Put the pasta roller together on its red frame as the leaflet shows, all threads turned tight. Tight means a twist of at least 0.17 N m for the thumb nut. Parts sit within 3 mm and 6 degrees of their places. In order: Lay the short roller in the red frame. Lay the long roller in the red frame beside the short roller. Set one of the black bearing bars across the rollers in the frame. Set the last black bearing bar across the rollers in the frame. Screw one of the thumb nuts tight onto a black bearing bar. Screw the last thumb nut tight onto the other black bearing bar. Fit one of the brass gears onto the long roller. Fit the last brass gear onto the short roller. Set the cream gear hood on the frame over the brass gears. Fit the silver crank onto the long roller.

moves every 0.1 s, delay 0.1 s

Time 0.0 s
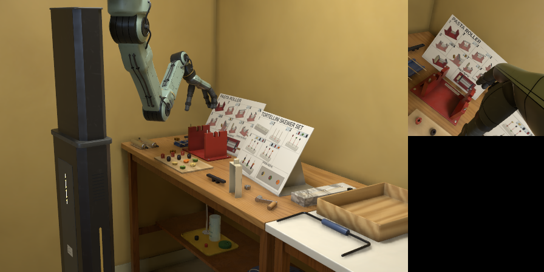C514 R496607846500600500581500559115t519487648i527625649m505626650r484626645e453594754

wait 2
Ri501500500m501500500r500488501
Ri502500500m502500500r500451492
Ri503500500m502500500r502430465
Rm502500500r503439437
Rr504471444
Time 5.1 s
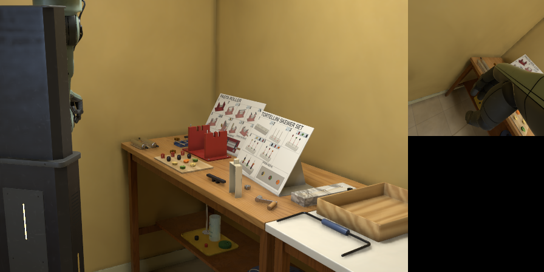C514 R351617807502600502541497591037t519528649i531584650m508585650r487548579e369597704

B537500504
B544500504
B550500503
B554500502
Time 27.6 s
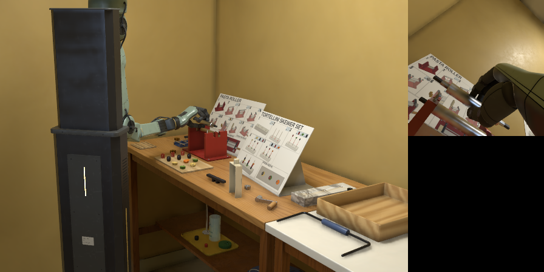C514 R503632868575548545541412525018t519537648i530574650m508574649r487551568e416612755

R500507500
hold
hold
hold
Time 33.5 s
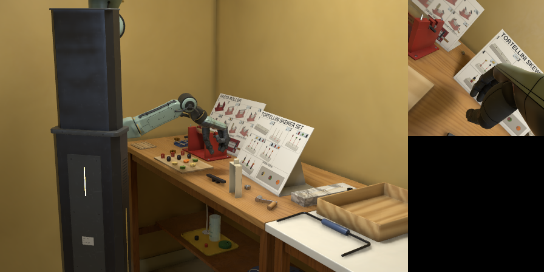C514 R516643776511599499585491552028t520532649i531580650m508580650r487548580e405613740

R500514458500496508500
R500516466500497507500
R500516482
R500513494
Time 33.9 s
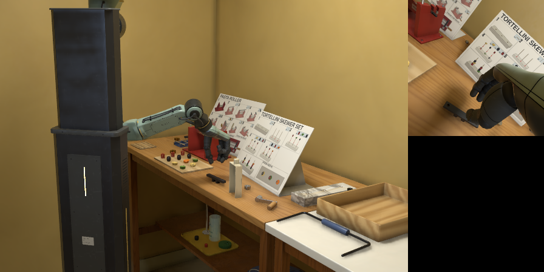C514 R515650760500600501582499557028t519532649i531580650m508580650r487548580e409613742

R499508499499500501500
hold
hold
R500506500
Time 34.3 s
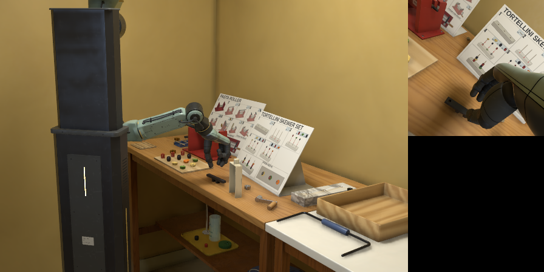C514 R515653759499600500582500557028t520532649i531580650m508580650r487548580e409613742

R500513500500500499500
R500520500
R500524500
R500522500
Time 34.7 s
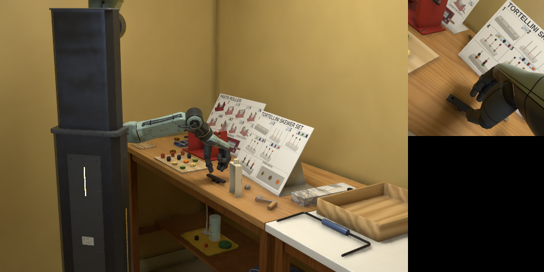C514 R515658759500600500582500557028t520532649i531580650m508580650r487548580e408613742

R500517500
R500513500
R500510500
R500505500
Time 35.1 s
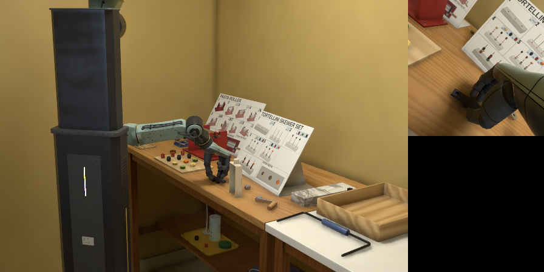C514 R515667759500600500582500557028t520532649i531580650m508580650r487548580e407613742

hold
hold
Rt500504500i500497500m500496500
Rt500505500i500496500m500495500
Rt500505500i500495500m500495500
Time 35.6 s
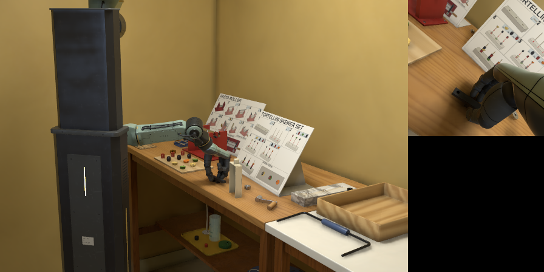C514 R515668759500600500582500557025t520534649i531579650m508578650r487548580e407613742

Rt500504500i500495500m500495500
Rt500504500i500495500m500495500
Rt500504500i500495500m500495500
Rt500501500i500495500m500494500
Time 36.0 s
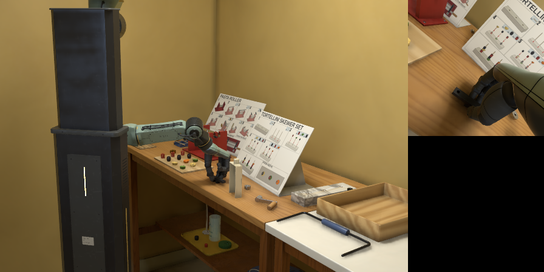C514 R515668759500600500582500557014t520539649i531573650m508572650r487548580e407613742

Rt500506498i500497499m500497498
Rt502520493i498492497m499491495r500500497
Rt504534486i497487494m499486492r500500496
R500496500t504536484i497483493m499483491
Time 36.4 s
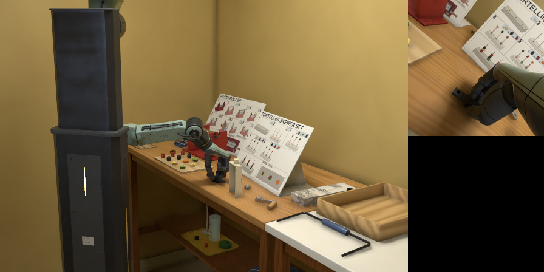C514 R515668759500600500582500557011t520540648i530571650m508570650r487548578e407613742

R500487500r500500496
R500477505500498500500
R501469514500494500500r500500497
R501469527499489500500r500501497
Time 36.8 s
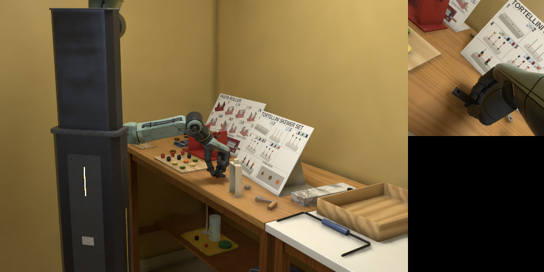C514 R515660761500600500581500559010t520542648i531571650m509570650r487548574e408613742

R502476541499483501500
R502482550500479501500r500501497
R502483552501477501500
R501482551501477501500r500501497
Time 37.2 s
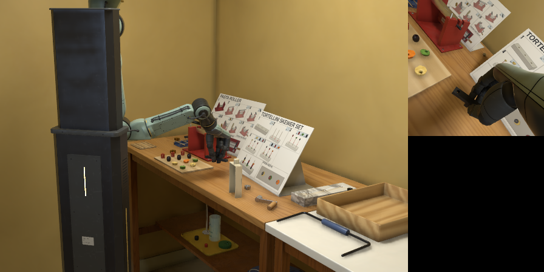C514 R516650779500600499562501578010t520542648i531571650m509570650r487550570e417613742

R501480550501477501500
R501478550501476501500
R502477550502477501500r500501499
R502477550502477500500
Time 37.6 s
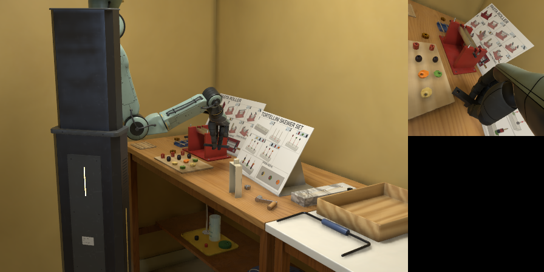C514 R516642799500600498535502594010t520542648i531571650m509570650r487550568e432611748

R501477549502476500500
R501477549502476501500
R501478550502476501500
R500482551501476500500
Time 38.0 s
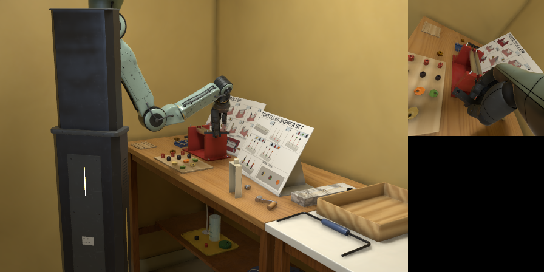C514 R517631823499600500495500600010t520542648i531571650m509570650r487551567e449604758

R499485552501476500500
R499489551501477500500
R499495547500479499500
R499503535501484499500
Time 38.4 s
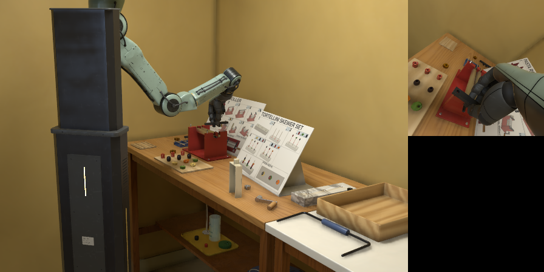C514 R517625846499600500459500591010t520542648i531571650m509570650r487551567e463592774

R500511517501492500500
R500511504501498500500
R500505500
hold
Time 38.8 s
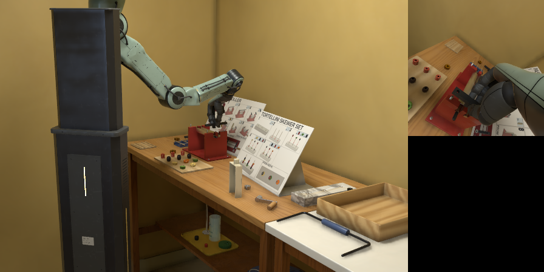C514 R517629853500600500449500586010t520542648i531571650m509570650r487551567e468585781

hold
hold
R500504499500499500500
R499508498501498501500
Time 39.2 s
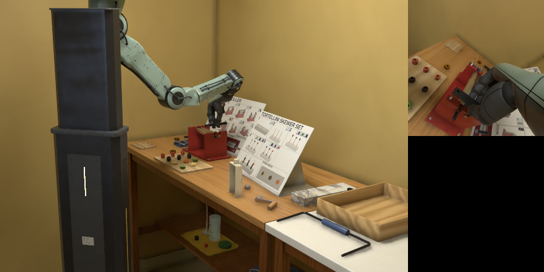C514 R517629853500600501449499586010t520542648i531571650m509570650r487551567e468586781

R499511499501498502500
R500512499500498501500
R501512500
R500511500
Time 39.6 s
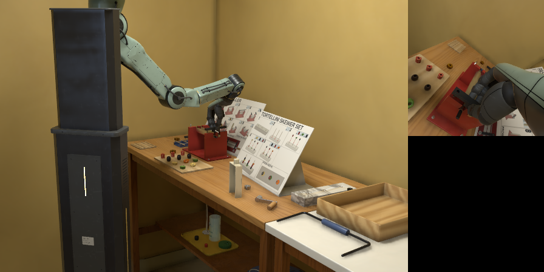C514 R517634853498600501447498584010t520542648i531571650m509570650r487551567e468585781

R500508500
R500506500
hold
hold
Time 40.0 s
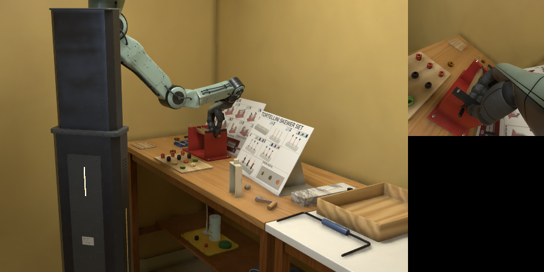C514 R517637853498600501446498584010t520542648i531571650m510570649r487551567e468585781

R500502500t502518494i498491497m498491496
Rt501500500i500499500m500499500
Rt500499500i500501500m500501500
hold
Rt500500499i500501500m500501500
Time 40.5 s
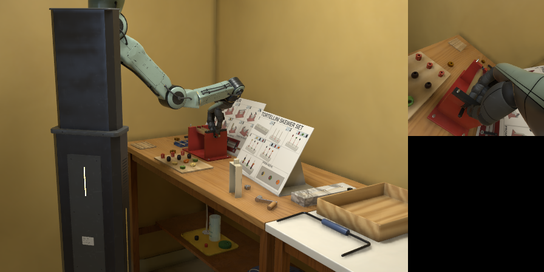C514 R517637853498600501446498584013t521539648i531572650m509571650r487551567e468585781

Ri500501500m500501500
Rt500496500i500505500m500505500r500500501
Rt499494501i500508500m500509500r500498506
Rt499494501i500506500m499509500r500499506
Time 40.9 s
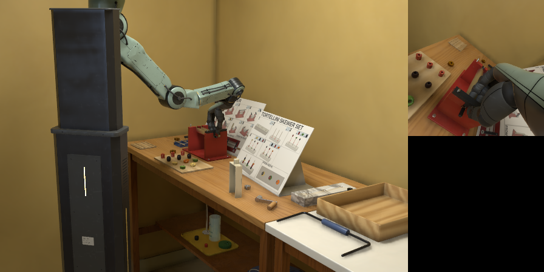C514 R517638853498600501446498584016t520538648i531574650m509573650r487551567e468585781

Rt499497501m499507500r500499506
R499496500m499503500r500499506
R499488500t500501500m500499500r500499506
R496480505i500499500m500497500r500499504
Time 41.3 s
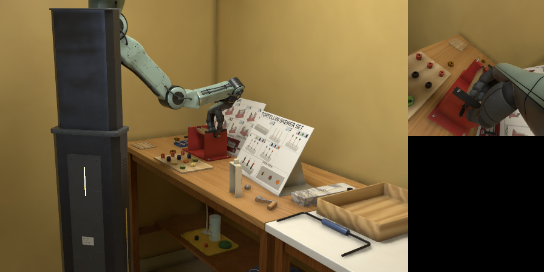C514 R517638853498600501446498584029t519533649i531579650m508582650r487550574e468585781

R488475514
R478478524501500498500r500500501
R469486532502500496500
R465491533503501495500
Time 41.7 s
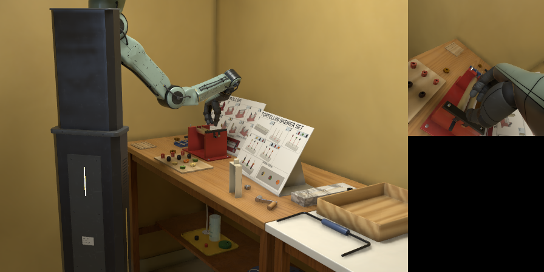C514 R512627859500600502446498584026t520533649i531578650m508579650r487549579e466586784

R466490530504501494500
R472491522503500495500
R481494516502500497500
R490498509
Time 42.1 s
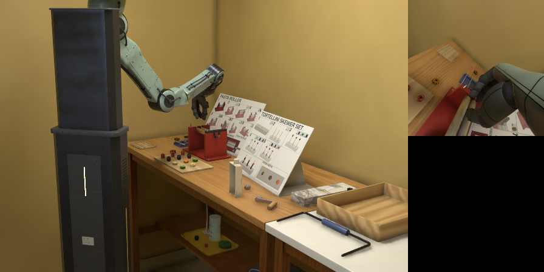C514 R498623872508599506447499585026t520534649i531578650m508579650r487549580e456590787

R496499504
hold
hold
hold
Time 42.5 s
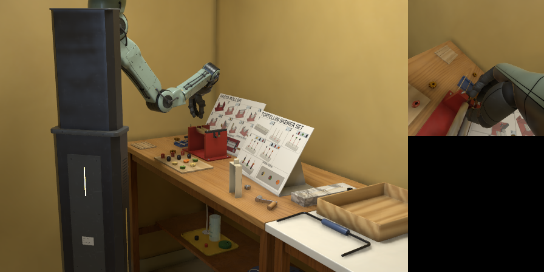C514 R495623875509599507447499585026t520534649i531578650m508579650r487549580e454591788

B503500500
B510500500
B521500500
B532500501
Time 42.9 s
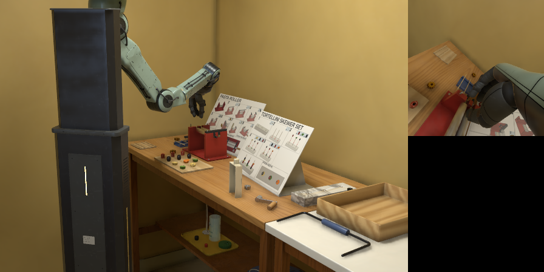C514 R496622877509599507447499585026t520534649i531578650m508579650r487549580e455591790

B541500501
B548500500
B553500500
B556500500
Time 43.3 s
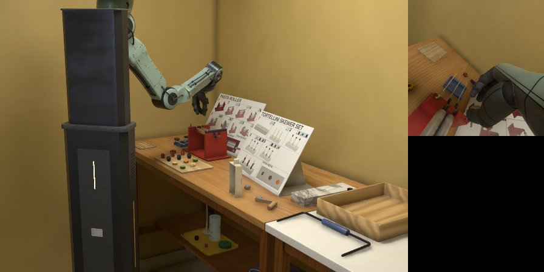C514 R500623897509599507447499585026t520534649i531578650m508579650r487549580e459591807

B556500501
B554500501
B550500501
B544500500
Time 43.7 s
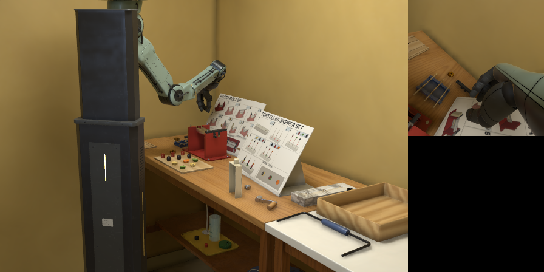C514 R506623921509599507447499585026t520534649i531578650m508579650r487549580e464591831

B536500500
B527500500
B516500500
hold
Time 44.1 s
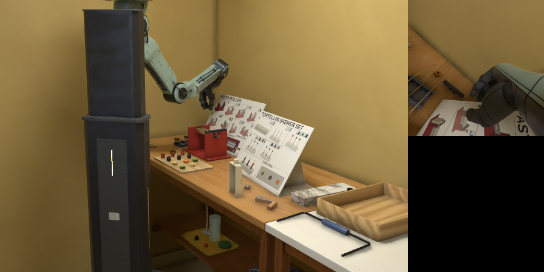C514 R509623936509599506447499585026t520534649i531578650m508579650r487549580e468590847

hold
R493505502501500499500t500499500i500501500m500501500 B500500500
R486514511501500498500
R478525520501500497500
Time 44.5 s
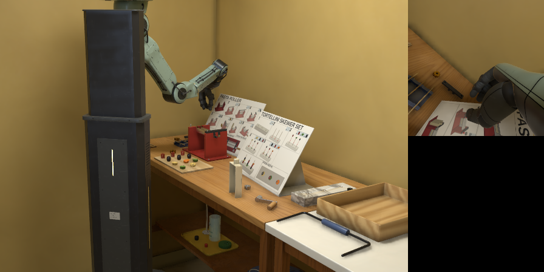C514 R507624937510599507447499585027t520533649i531579650m508580650r487549580e467591849

R471532525502501496500
R468534525503501495500
R468533523504500495500
R471532521503500496500
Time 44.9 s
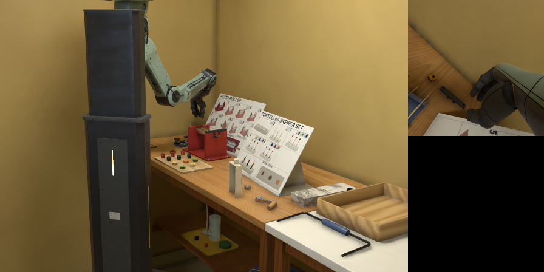C514 R495638948516598510448500585028t519533649i531579650m508580650r487549580e459595850

R477531519502500496500
R487526512502500498500
R495520504
R500510500
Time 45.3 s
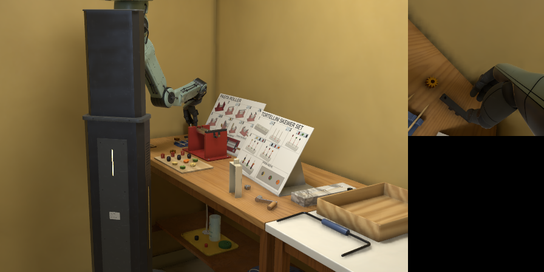C514 R488650955520597512448501585028t519533649i531579650m508580650r487549580e453596850

hold
R500500499
hold
R500501500
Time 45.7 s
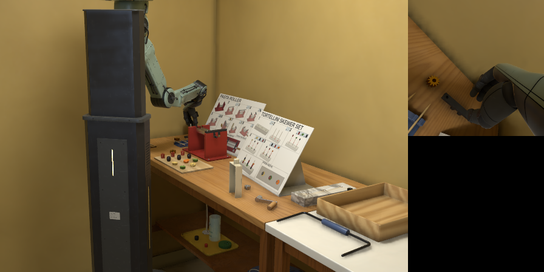C514 R487652954520597513448500585028t519533649i531579650m508580650r487549580e453597850

R500506500
R501513500
R501521501500500499500
R501525501
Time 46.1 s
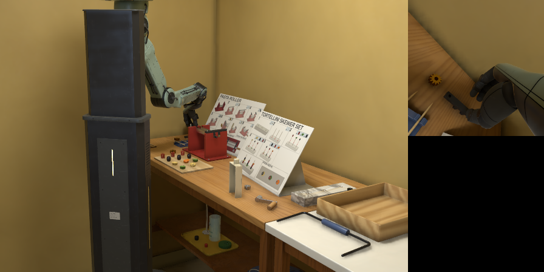C514 R488657955520597512448500585028t519533649i531579650m508580650r487549580e453597850

R500522501
R500517500
R500513500
R500510499
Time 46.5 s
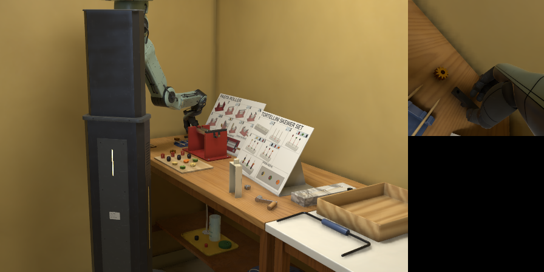C514 R488666955521597512448500585028t519533649i531579650m508580650r487549580e453596851

R500505500
R500502500
hold
hold
Rt500504500i500497500m500497500
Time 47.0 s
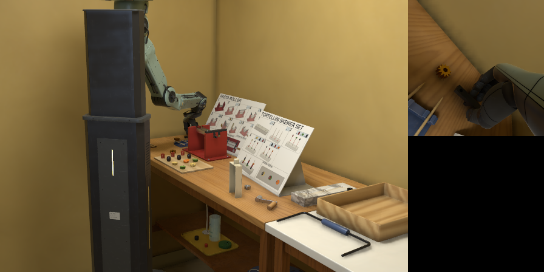C514 R488668955521597513448500585028t519533649i531579650m508580650r487549580e453596852

Rt500505500i500495500m500495500
Rt500505500
Rt500504500i500495500m500495500
Rt500504500i500495500m500495500
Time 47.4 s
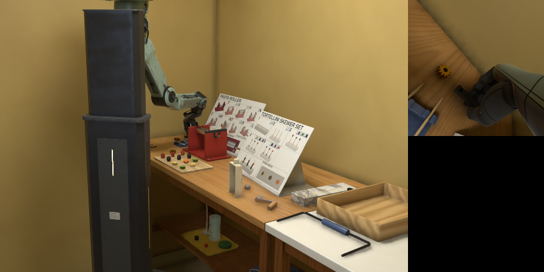C514 R488668955521597513448500585019t520538649i531575650m508576650r487549580e453596852

Rt500504500i500495500m500495500
Rt500499500i500495500m500495500
Rt500507498i499497499m500497499
Rt502522493i498491497m499492496r500500497
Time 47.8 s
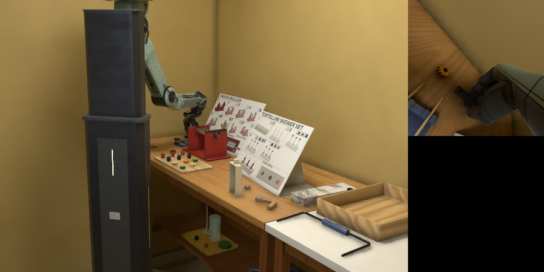C514 R488668955521597513448500585014t519538649i531570650m508571650r487549580e453596852

Rt504535486i497486494m499487493r500500496
R500496500t505537484i497483493m499484492
R500489500t505537483i497481492m499483491r500500497
R499478498t505536484m498482491r500500497
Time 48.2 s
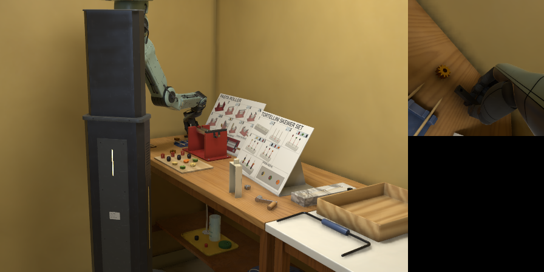C514 R488667955521597513448500585010t519542648i531570650m509571650r487549576e453596851

R497468494r500500497
R494465487i496482493r500500497
R490469477500499500500r500501497
R489472470
